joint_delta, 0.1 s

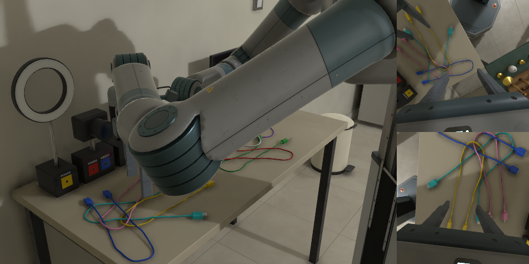R joints 27 38 -59 113 41 -86 9, 458 -179 818, 8 10 -99, 77 -64 0, 82. L joints 60 22 -78 102 62 -95 -76, 539 49 943, 0 0 -100, -46 89 0, 89. Torso joints 874. Base. Camera 397 848 1425, 1 -91 -41, -100 -1 0

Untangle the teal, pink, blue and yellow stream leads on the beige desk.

R500500500500500500500500 L488458485403472544458460 B500500500
